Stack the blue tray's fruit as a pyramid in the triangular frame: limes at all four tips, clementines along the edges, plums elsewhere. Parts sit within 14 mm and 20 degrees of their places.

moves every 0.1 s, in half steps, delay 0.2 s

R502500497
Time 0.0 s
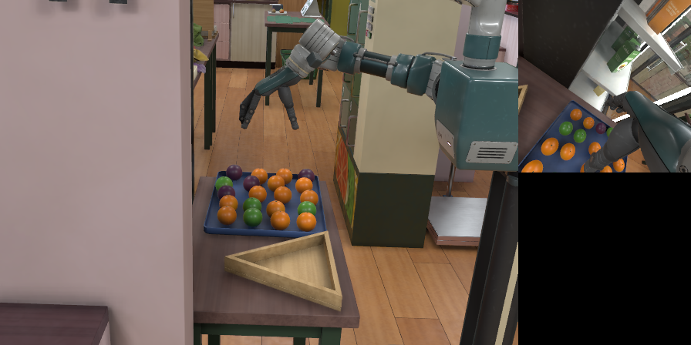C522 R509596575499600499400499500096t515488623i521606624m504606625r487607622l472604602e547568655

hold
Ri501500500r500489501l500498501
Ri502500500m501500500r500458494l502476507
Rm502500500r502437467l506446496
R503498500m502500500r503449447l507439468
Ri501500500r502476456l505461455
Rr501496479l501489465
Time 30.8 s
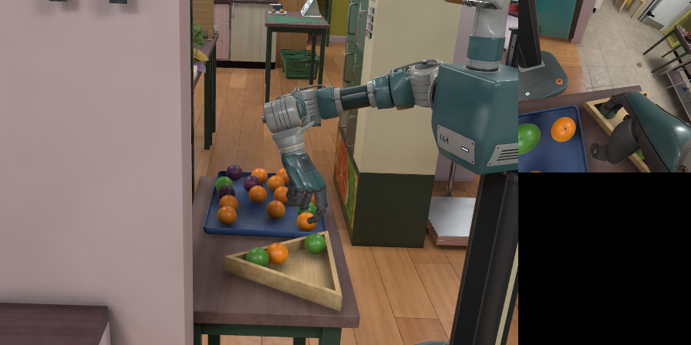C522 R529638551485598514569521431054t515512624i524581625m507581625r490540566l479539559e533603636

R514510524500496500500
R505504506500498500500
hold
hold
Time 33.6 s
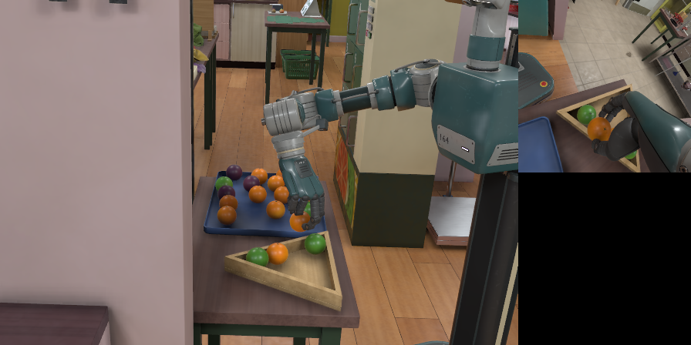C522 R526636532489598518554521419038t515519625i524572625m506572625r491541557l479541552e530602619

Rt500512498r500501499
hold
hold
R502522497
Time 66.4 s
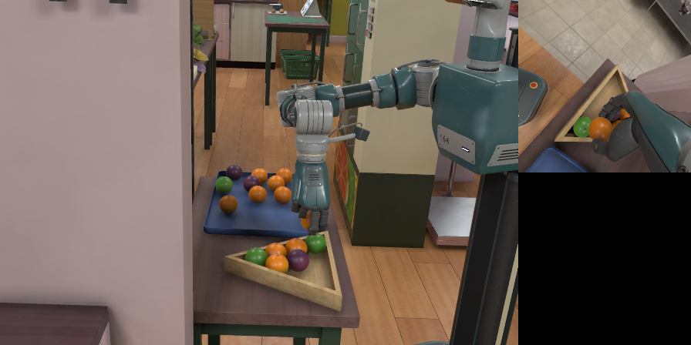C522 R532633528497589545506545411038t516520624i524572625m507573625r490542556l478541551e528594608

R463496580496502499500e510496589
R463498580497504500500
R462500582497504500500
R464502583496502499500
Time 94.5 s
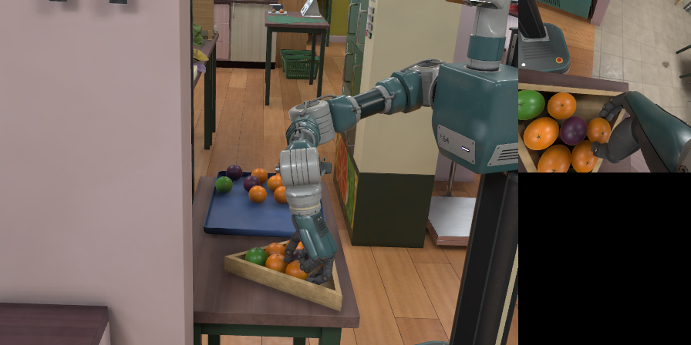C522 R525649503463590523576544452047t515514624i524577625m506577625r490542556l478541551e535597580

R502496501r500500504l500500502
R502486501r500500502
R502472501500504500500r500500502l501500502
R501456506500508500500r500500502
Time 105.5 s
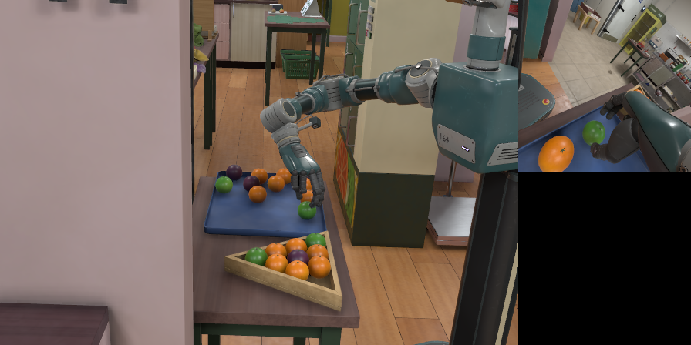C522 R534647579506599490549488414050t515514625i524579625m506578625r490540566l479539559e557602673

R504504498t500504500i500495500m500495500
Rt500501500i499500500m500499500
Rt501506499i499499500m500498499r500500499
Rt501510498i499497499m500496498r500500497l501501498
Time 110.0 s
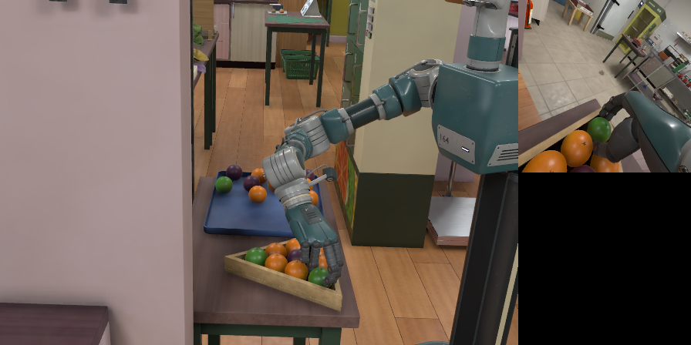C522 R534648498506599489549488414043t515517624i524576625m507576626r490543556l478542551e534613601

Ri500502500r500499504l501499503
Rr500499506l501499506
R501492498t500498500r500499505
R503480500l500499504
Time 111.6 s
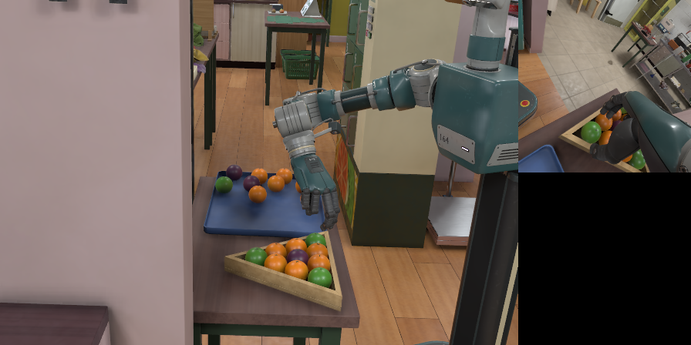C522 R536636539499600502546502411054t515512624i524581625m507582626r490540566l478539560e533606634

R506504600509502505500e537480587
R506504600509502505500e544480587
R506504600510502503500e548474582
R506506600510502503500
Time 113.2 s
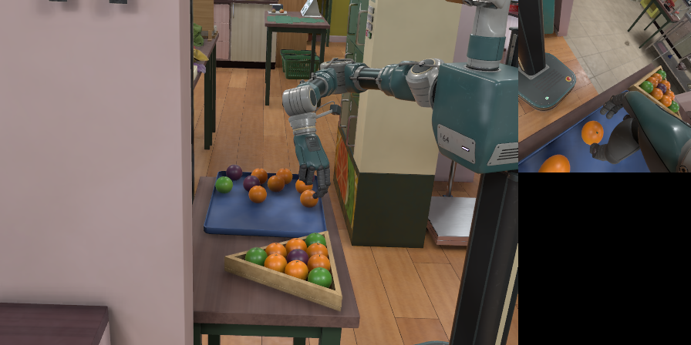C522 R538643595491598519541520411054t515512624i524581625m507581626r490540566l478539560e561590681

R502512501t499504500i500495500m500494500
Rt500504500i500495500m500494500
Rt500499500i500495500m500499499
R501500498i500495500
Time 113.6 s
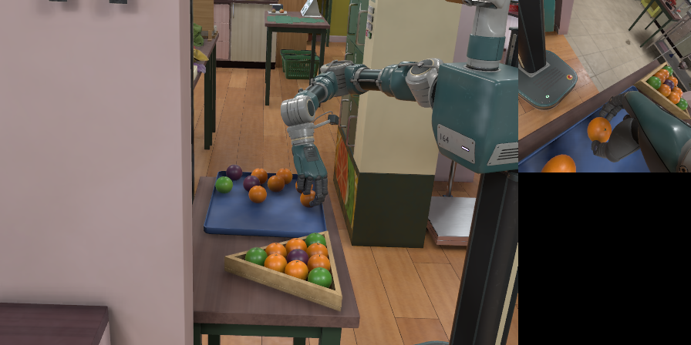C522 R537651597491598519541520411041t515517624i524573625m507573626r490540566l478539560e562592681

Rt500505500i499499500m500497499
Rt501511498i499499499m500494499r500500498l501500498
R503494500t501512498i499498499r500500497
R501486498t501510499l501500497
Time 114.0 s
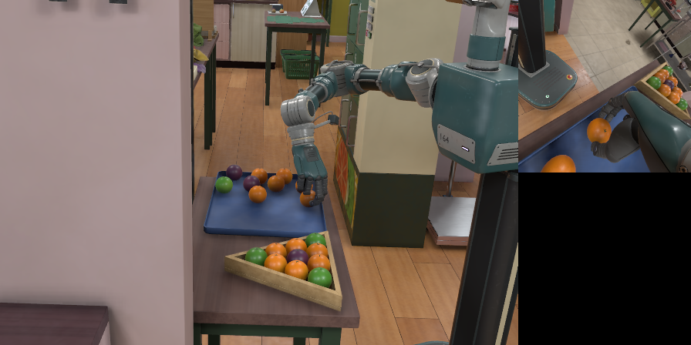C522 R537651597491598519541520411040t515516625i524571626m507572625r490540566l478539560e562592681

R499468492t500508499i500496499r500500497
R494454478500498500500r500500497l501500498
R486452449m499494498l501500498
R477456422502498501500t500510498i499496499r500500497l500500498e435520440
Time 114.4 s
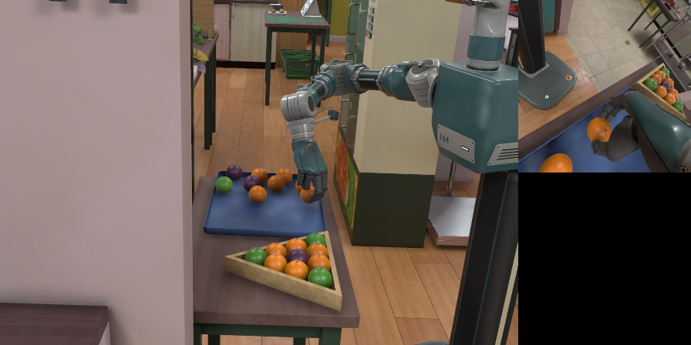C522 R537647596491598518541520411038t515518624i524572625m507572625r490540563l479539557e562591681

R471466407502496501500t500511498i499495499m499493498l500500498e426520423
R470476401r500501497l500500498
R473482401500498500500l500501498
R472484402500498500500r500501498l500501498
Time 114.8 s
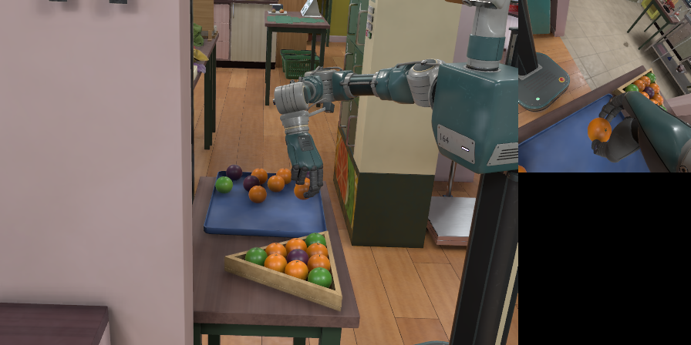C522 R531638579491598519543521412038t515518624i523571625m506571625r490540559l479539554e549595668

R470486401499496502500
R470486401
R470484401499498502500r500501499l500501499
R470484401499496502500
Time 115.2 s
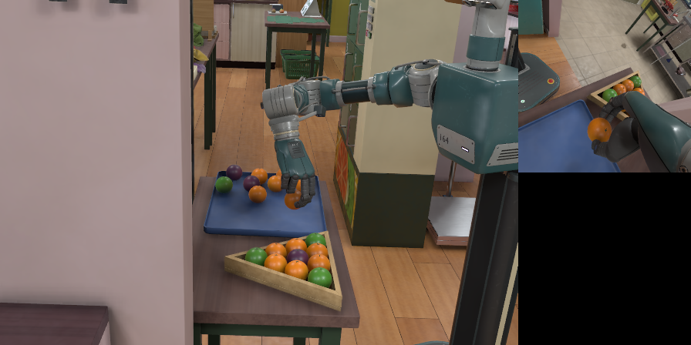C522 R524634557491598518545520413038t515518624i523571625m506571625r490541557l478540552e536599647

R471484400
R470486401500498503500r499502499e481480400
R470488401500498503500
R472492405499496502500
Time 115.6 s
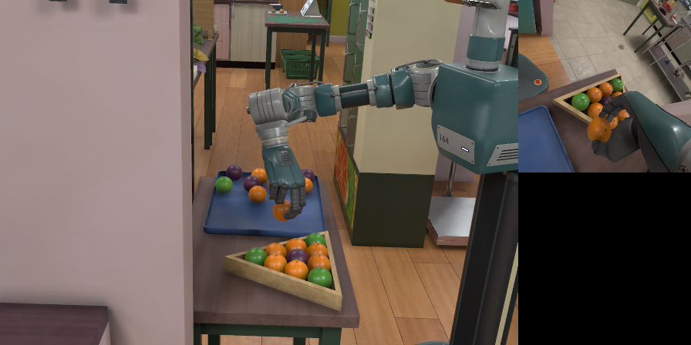C522 R517631535491598518547520414038t515518624i523571625m506571625r490542556l478541551e529598625

R479504423
R485514448
R492512474
hold
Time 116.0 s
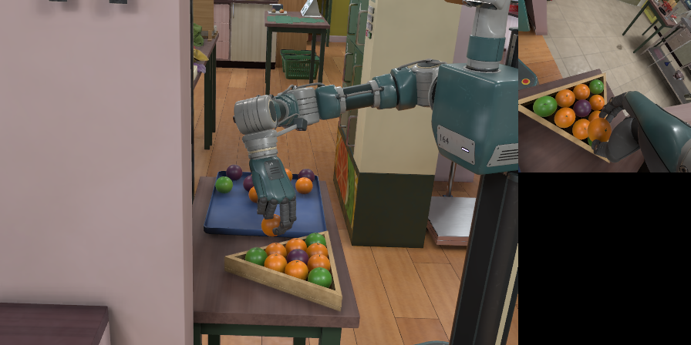C522 R511631517490598518549521415038t515518624i523571625m506571625r489543556l478541551e528594604

Rt499511498
hold
R504502498
R504520498
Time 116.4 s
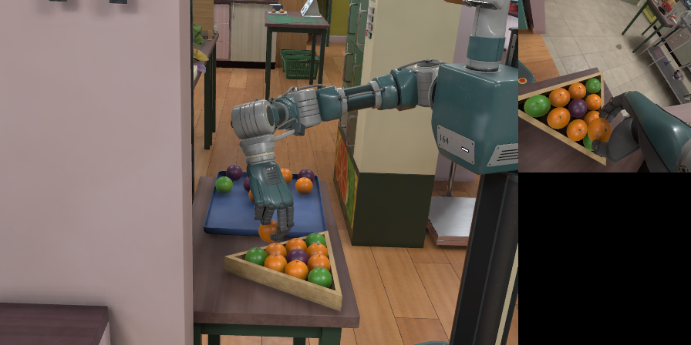C522 R510632515490598518549521415038t514518624i523571625m506571625r489543556l478541551e528594600

R504538498
R503534500
R503520500
hold
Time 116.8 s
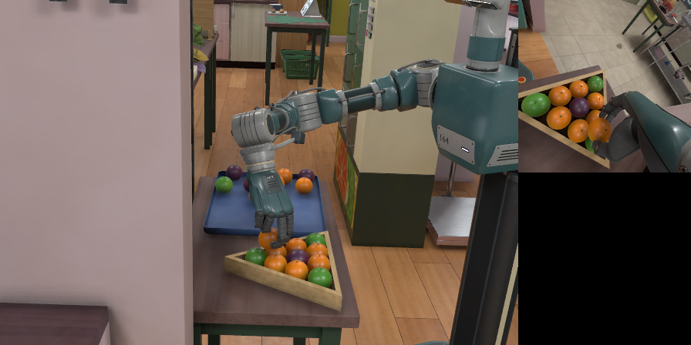C522 R510638515490598518549521415038t514518624i523571625m506571625r489543556l478541551e529597600

hold
hold
R503500500t500508499i500497500m500495498
Rt500503500i500499500m500498500
Rt500499500i500501500m500501500
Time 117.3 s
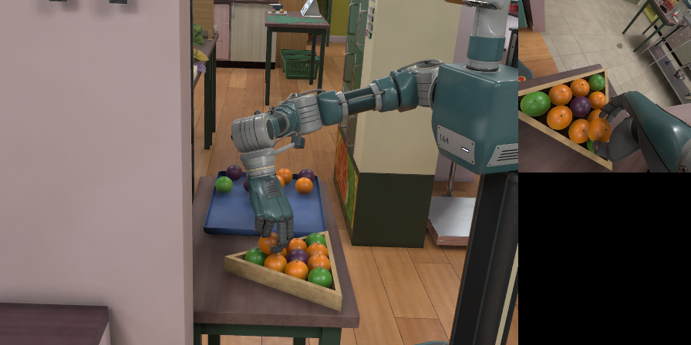C522 R510639515490598518549521415038t514518624i523571625m506571625r489543556l478541551e529598601

R501500498t500499500i500501500m500501500
Rt500498500i500502500m500502500
Rt500498500i500503500m500502500
Rt500495500i500506500m500508500r500499501l500499501
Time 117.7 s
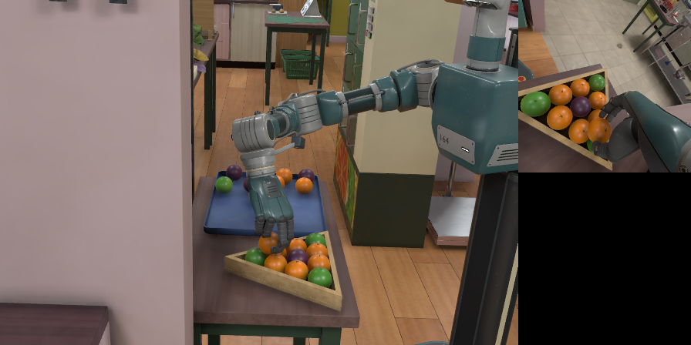C522 R510639515490598518548521415041t514517624i524572625m506572625r489543556l478541551e529598601

Rt501495500i500507500m500508500
Rt501497500r500498506l501498505
Rt501500500i500503500r500499504l501499504
R504498498r500499507l501498504
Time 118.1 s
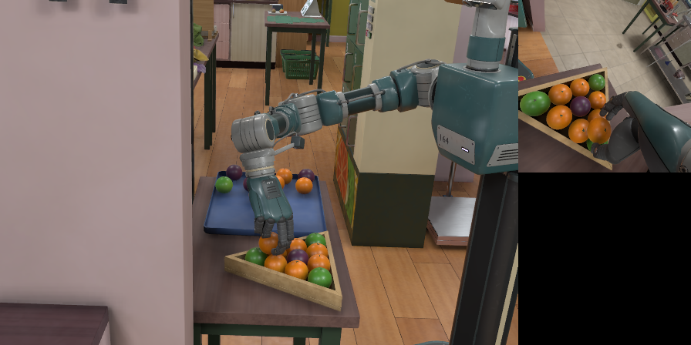C522 R510639515490598518548521415051t514512624i524578625m506579625r490542556l478541552e529598600

R504494498r500499505l501500504
R503486500
R503468502500498500500l500500503
R501452511r500500501
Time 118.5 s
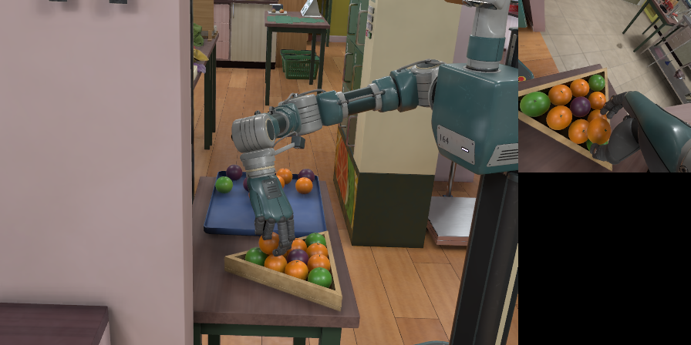C522 R510639515490598518549521415054t515512624i524581625m506581625r490541564l479539557e529598600

R498446539500498500500l500500501e490472530
R494450566500496500500
R493470588500494500500
R493494598
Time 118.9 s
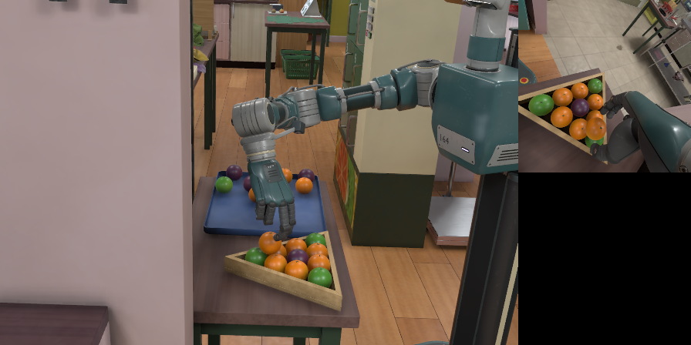C522 R510632517489598518549520416054t515512624i524581625m506581625r490540566l478539560e528594604

R493508601501496498500
R493512598501494498500
R494512596e515504582
R493512598501496498500e519500583
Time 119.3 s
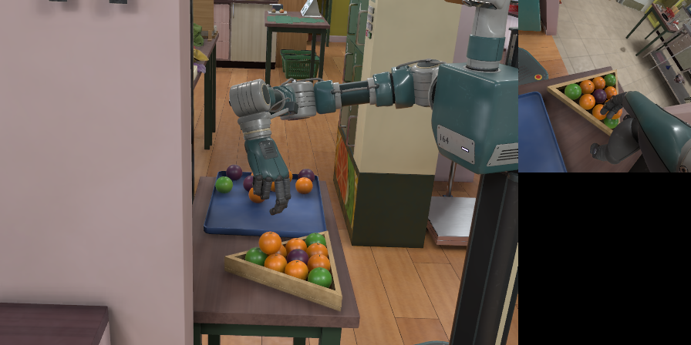C522 R508627539488598517553520417054t515512624i524581625m506582625r490540566l478539560e528595622

R491512599501496498500
R493512598500496500500
R493512598502494501500
R493512598
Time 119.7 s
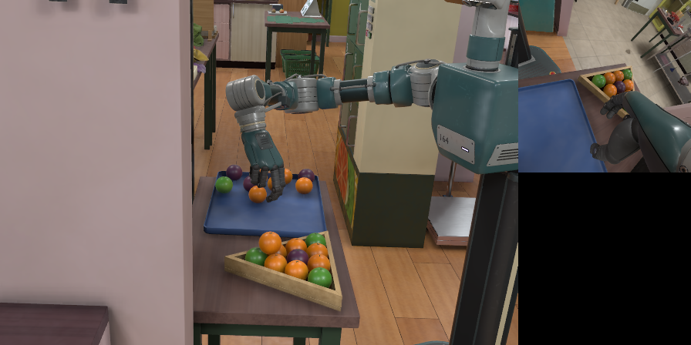C522 R506630561488598516555520419054t515512624i524581625m506582625r490540566l478539560e532595640

R493512598501496498500
R493512598501494498500
R493510598500494500500e536486558
R493512598500496500500
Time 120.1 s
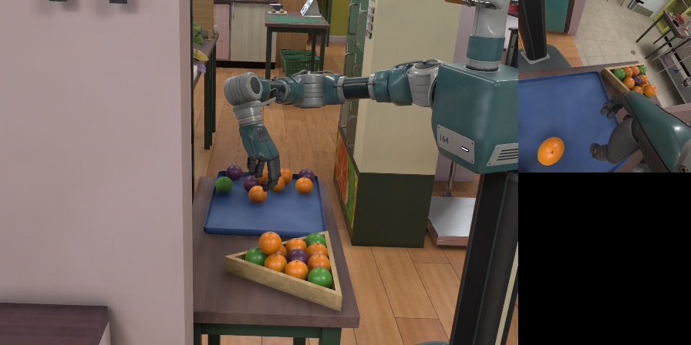C522 R504633583488598516558520421054t515512624i524581625m506582625r490540566l478539560e540596656

R493514598500496500500
R493520594
R494524574502496501500
R496526550
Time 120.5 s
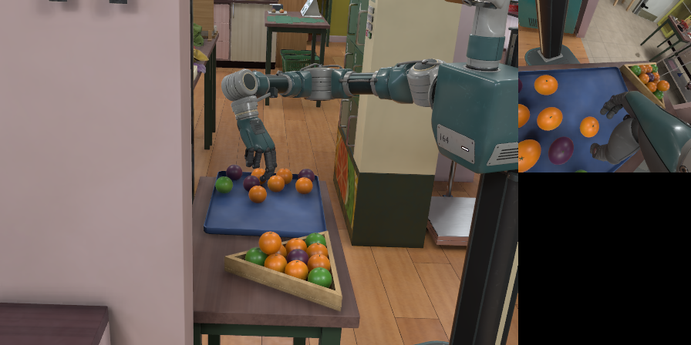C522 R502636605487598515561520424054t515512624i524581625m506582625r490540566l478539560e549593668

R499518524
hold
hold
hold
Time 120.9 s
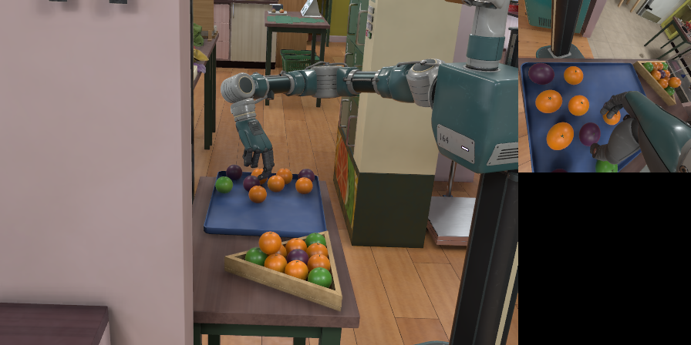C522 R500641617486598516563521425054t515512624i524581625m506582625r490540566l478539560e553593673

hold
R498524503t500503500i500497500m500497500
R494548508t500505500i500495500m500495500
R495546509t500505500i500495500m500495500
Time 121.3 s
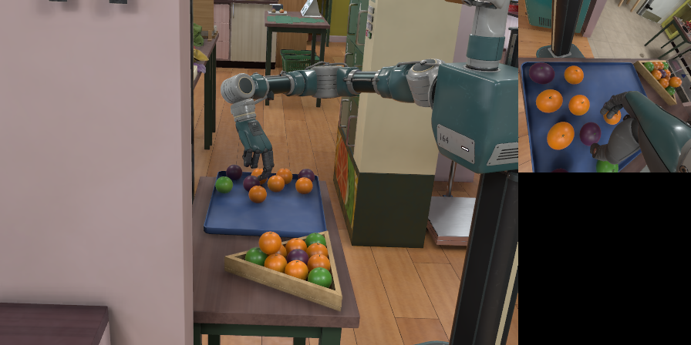C522 R500641617486598516563521425054t515512624i524581625m506582625r490540566l478539560e553593673

R499528504500500500500t500504500i500495500m500495500
R502512501t500504500i500495500m500495500
Rt500504500i500496500m500495500
Rt499500500i500500501m500499500
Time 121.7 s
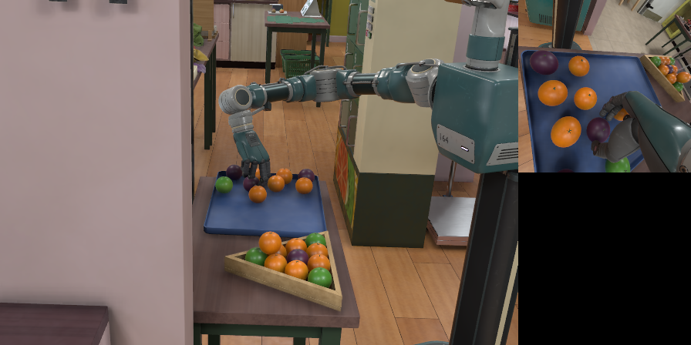C522 R499649619487598516563521425045t515517624i524576625m506577625r490540566l478539560e554595673

Rt500505499i500499500m500498499l501500499
Rt501509498i499497499m500497498r500500497l501500497
Rt501512498i499495498m500495498
R502494497i499495499r500500497l501500497
R502484497i500493499m500494499r500500497l501500497
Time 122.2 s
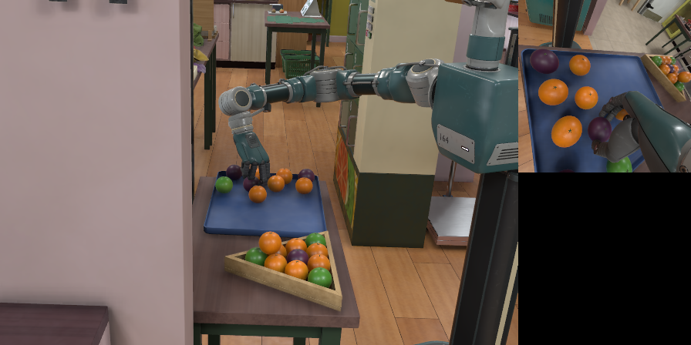C522 R499650619487598516563521425040t515518624i524574626m506574625r490540565l479539559e554595673

R504466495
R505448486500502500500r500500497l500500498
R511436460500504500500i499495499r500501497l500500498e486486489
R518434431500504500500e476486479
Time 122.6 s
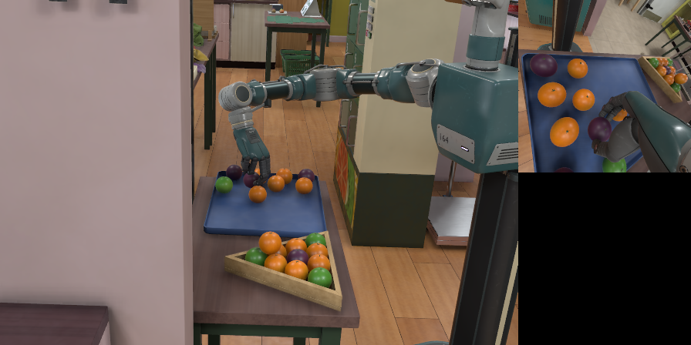C522 R499646618487598516563521425039t515519624i524573625m506573625r490540561l479539555e553595673

R524452407500504500500t501511498r500501497l500501498
R524474397500506500500
R525486393500506500500
R528490392500506500500r500501499l500501499
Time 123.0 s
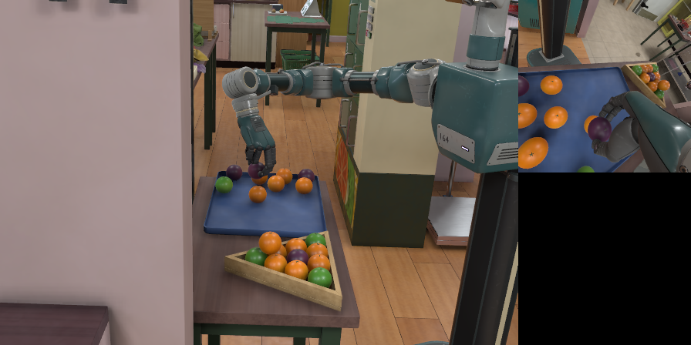C522 R503634602487598516560521423039t515519624i524573625m506573625r490541558l479540552e549592669

R528492392500506500500
R528492392e463508436
R526492391499504502500i499494499r499501499l500501500e464504432
R528492392499506502500e468506430
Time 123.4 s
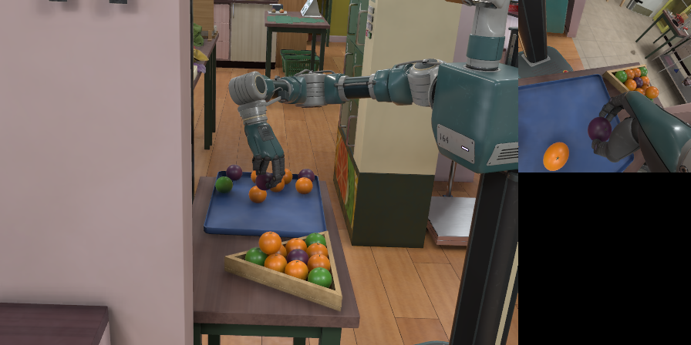C522 R508632579488598517557521420039t515519624i524573625m506573625r490542556l478541551e540596656

R528492392500506500500e470504424
R526492394500506500500
R525492393
R526492391499504502500
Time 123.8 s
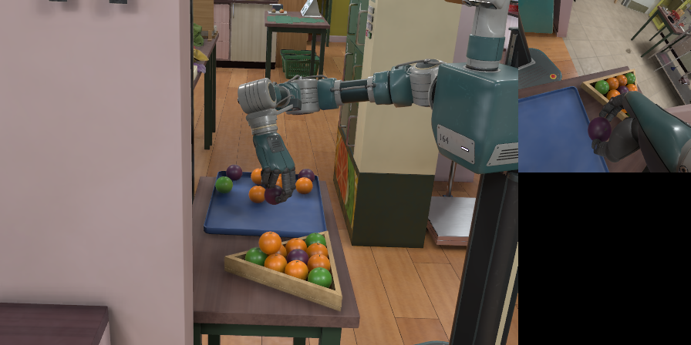C522 R513631555489598518553521418039t515519624i523573625m506573625r489543556l478542551e533596640

R528494392499506502500
R527498397499506502500
R522510416e497498429
R515518441500502500500
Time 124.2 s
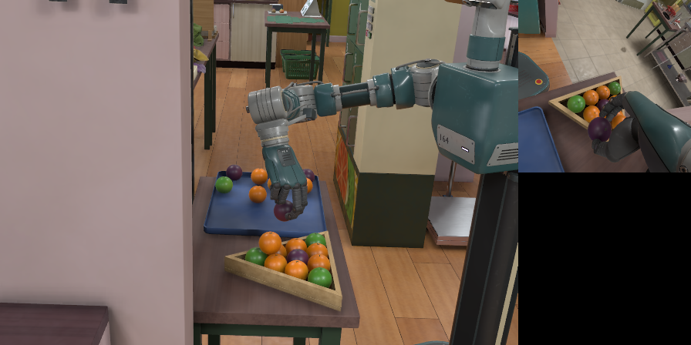C522 R518630532490598518550521416039t515519624i523573625m506573625r489543556l478542551e528597620

R508514473500502500500
R505504491
hold
hold
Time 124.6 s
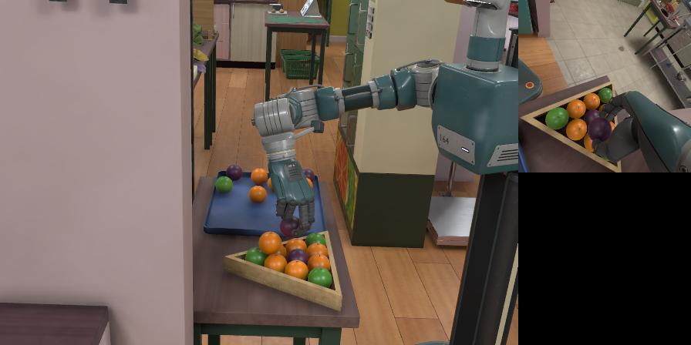C522 R521632521490598518549521415039t515519624i523573625m506573625r489543556l478542551e528597609

R503520500
R502540501
R502536501
R503520500
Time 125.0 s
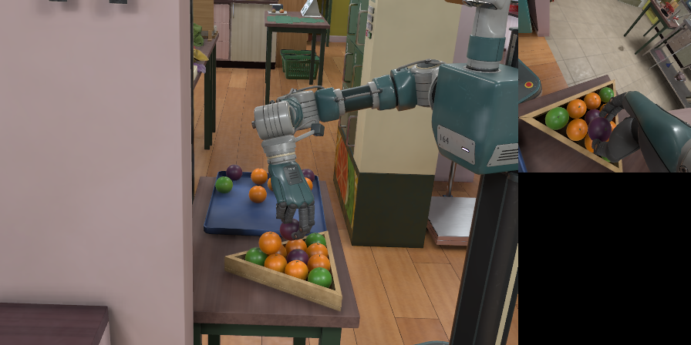C522 R521634521490598518549521415039t515519624i523573625m506573625r489543556l478542551e528598609

hold
hold
hold
R501500498t500505499i500497499m500497499
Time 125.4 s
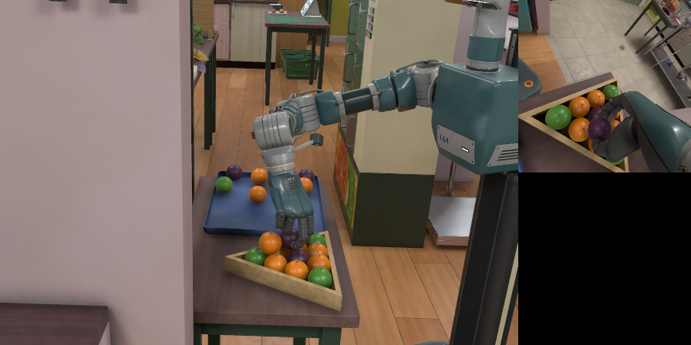C522 R521639521490598518549521415039t515519624i523573625m506573625r489543556l478542551e529601609

Rt500501500i500499500m500499500
Rt500499500i500501500m500501500
Rt500499500i500502500m500502500
Rt500498500i500503500m500503500
Rt500498500i500503500m500503500
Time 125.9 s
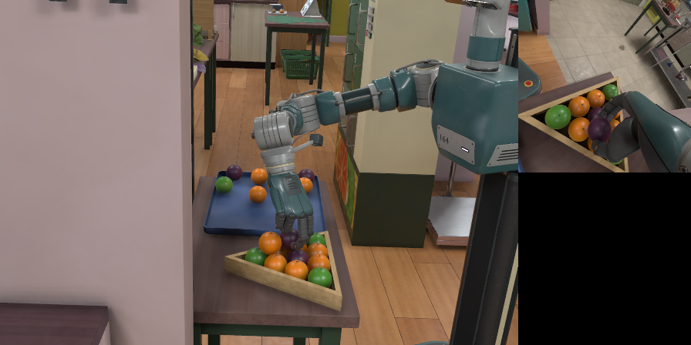C522 R521640521490598518549521415042t515517624i524574625m506574625r489543556l478542551e529601609

Rt500495500i500506500m500506500r500500503l501498502
Rt500496500r500499504l500499503
Rr500498507l501498506
Rl500500504
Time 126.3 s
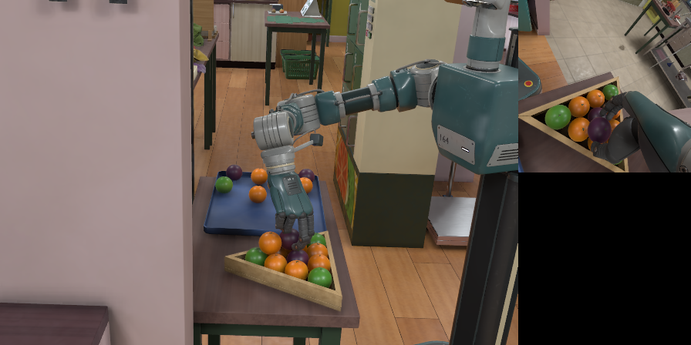C522 R521640521490598518549521415050t515514624i524579625m506579625r490542557l478541552e529601609

R503496500r500501503
R503492500r500500502l500500502
R502478501r500500502
R502460504
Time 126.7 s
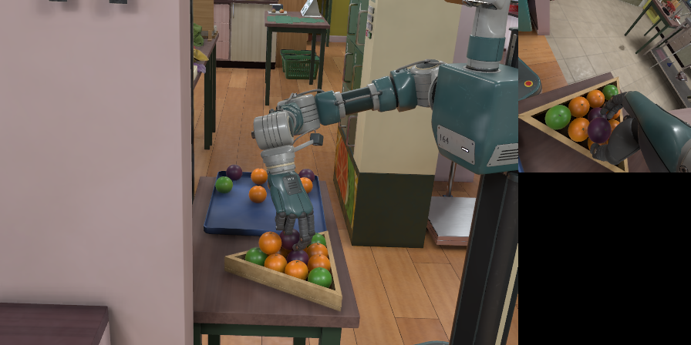C522 R521639521490598518549521415054t515512624i524581625m506581625r490541563l478540557e529601609

R497448523r500500501l501500501
R490448553r500499501
R484464576
R483488591l500499501e505494582
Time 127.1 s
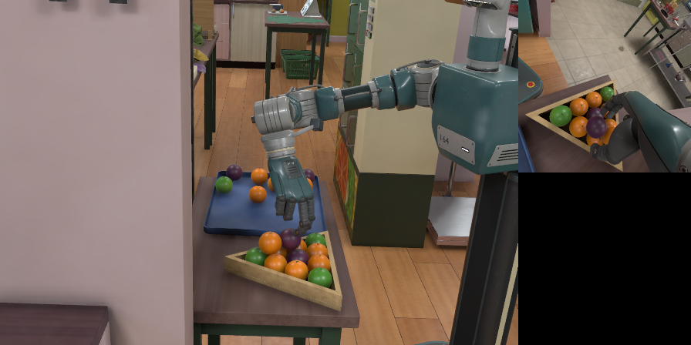C522 R520632523490598518549521415054t515512624i524581625m506581625r490541565l478540559e528597611

R482508595e511500587
R482516595
R482518595
R482518595
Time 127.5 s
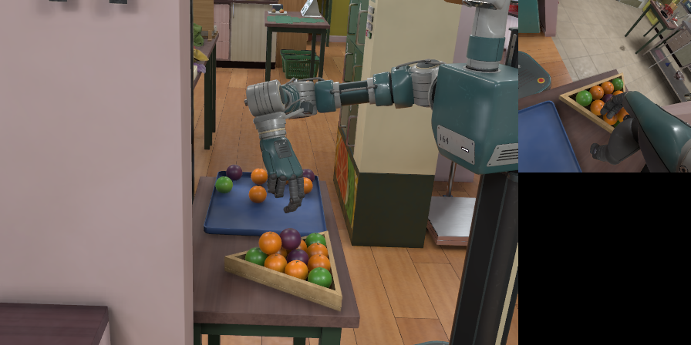C522 R516629545490598518549520415054t515512624i524581625m506581625r490540566l478539560e529596628

R481516594
R482518595
R482518595
R482518595
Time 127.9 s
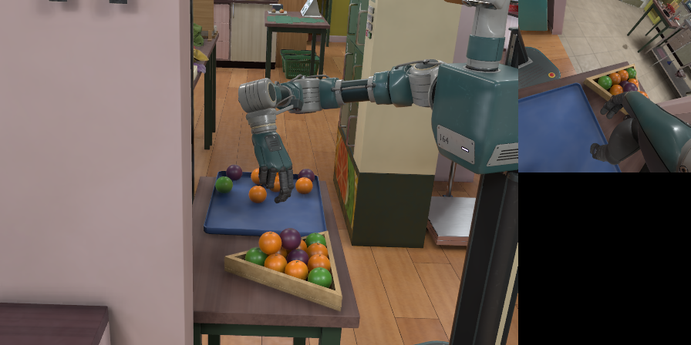C522 R511633566489598518549521415054t515512624i524581625m506581625r490540566l478539560e535597646

R481518594e538488565
R481518594
R484520583
R488522564
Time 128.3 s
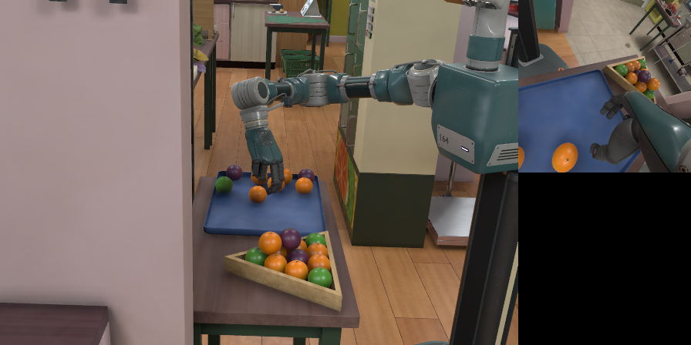C522 R507637587489598518549521415054t515512624i524581625m506581625r490540566l478539560e543596661

R494518541
R498506516
R502500501
hold
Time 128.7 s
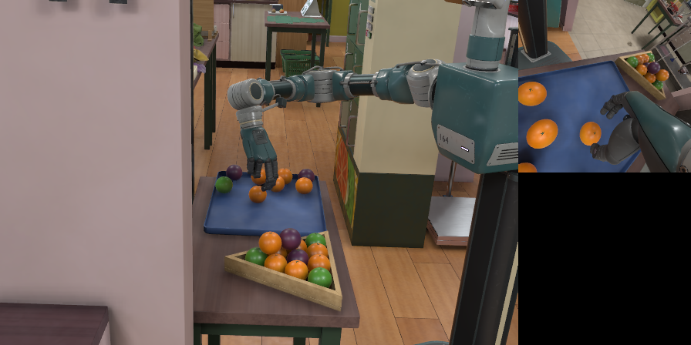C522 R504641600490598518549521415054t515512624i524581625m506581625r490540566l478539560e549595668

hold
hold
R500526503t500503500i500497500m500497500
R498550506t500506500i500495500m500495500
R497546508i500495500m500495500
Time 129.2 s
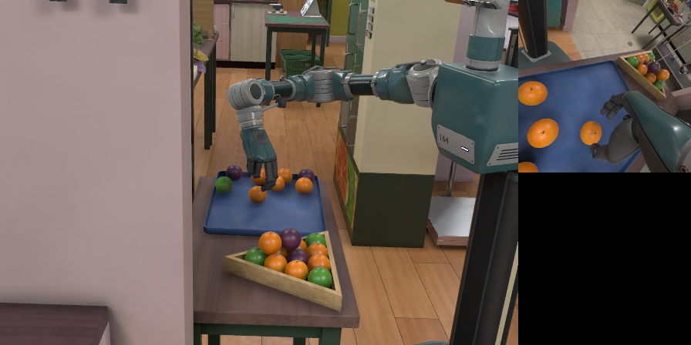C522 R504641600490598518549521415054t515512624i524581625m506581625r490540566l478539560e549595669

R499526504t500504500i500495500m500495500
R502510501t500504500i500496500m500495500
Rt500499500i500496500m500495500
Ri500499500m501500500
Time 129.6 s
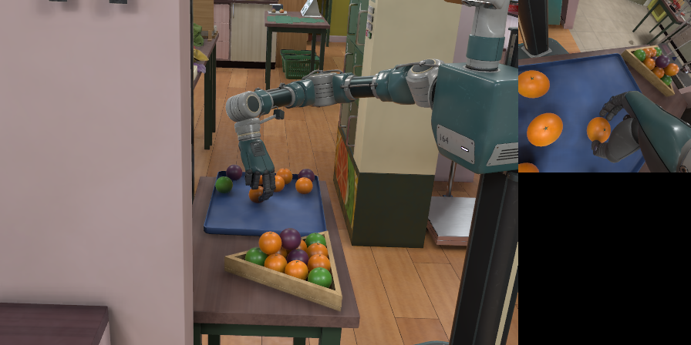C522 R503650601490598518549521415043t515517624i524575625m506576625r490540566l478539560e550598669

Rt500504500m500499499l501500499
Rt501510499i500498500m500498499r500501498l501501498
Rt501513498i499496499m500495498r500500497l501501497
R503494500m500495499
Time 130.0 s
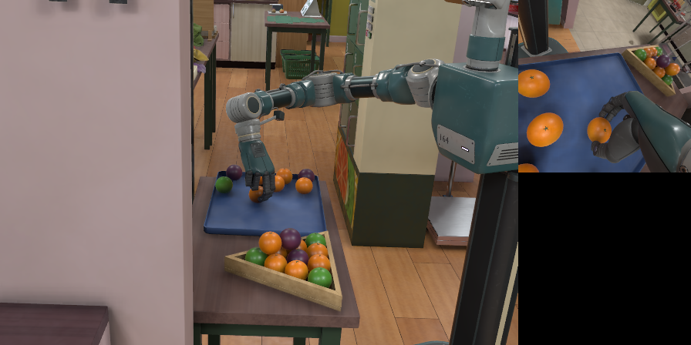C522 R503650601490598518549521415042t515516624i524573625m506573625r490540566l478539560e550598669

R502486497t501511498i499494499m500493499r500500497l501500497
R506468489r500500497
R511452476l500500498
R522446449r500500497l500500498
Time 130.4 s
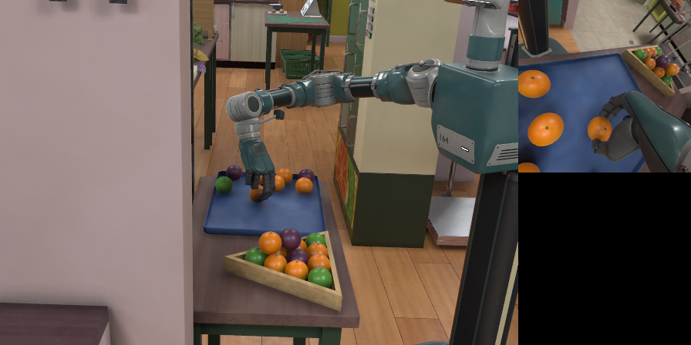C522 R503649601490598518549521415038t515520624i523573625m506573625r490540563l479540556e550597669

R534452420e472494468
R539464404t500511498r500501497l500501498e466500456
R541476398e463506446
R541482398
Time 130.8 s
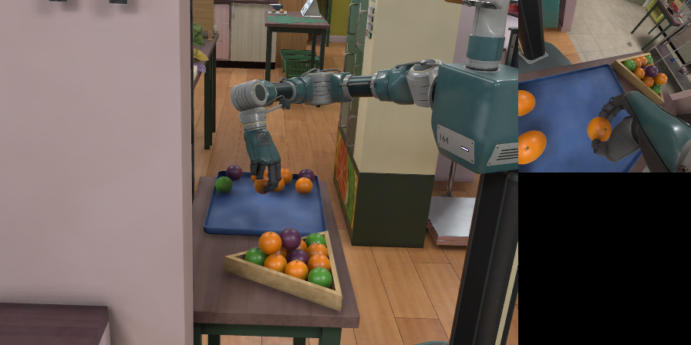C522 R507639591489598518549521415038t516520624i523573625m506572625r490540559l479540554e546596665

R543482399r500501498l500501498
R543482399
R543482399
R543484399r500502499
